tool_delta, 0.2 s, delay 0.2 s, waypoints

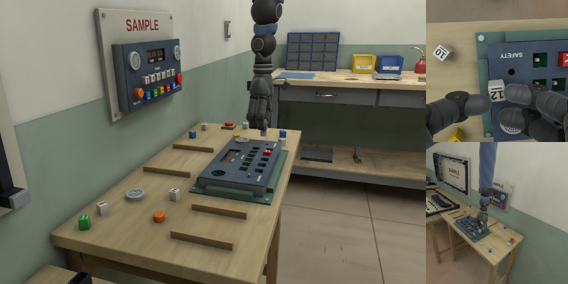R 153 319 1007, 0 100 -6, -43 -6 -90, 10, tips 0 -18 159, 15 17 160, -15 13 159. Base. Camera 404, -1 34 94, 100 2 0

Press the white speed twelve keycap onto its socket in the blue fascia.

R498570512500500505490t500503498i500496498m500500500 B500500500
